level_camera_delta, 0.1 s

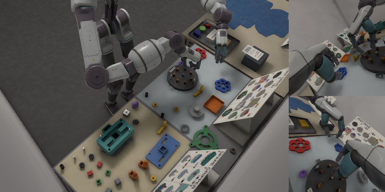R 307 1299 1076, 5 100 -1, 98 -5 -19, 16, tips 21 33 153, 23 83 155, 9 55 92. L 470 1280 1130, -1 88 -48, 0 48 88, 30, tips 21 -33 153, 30 -83 155, 6 -83 155. Base. Camera 2249, 2 83 56, 100 -3 0

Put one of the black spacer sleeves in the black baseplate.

R459487475501498501499t500500500i501500500m500499500 L499500500500500500501t500501500i500500500m500500500 B500500500
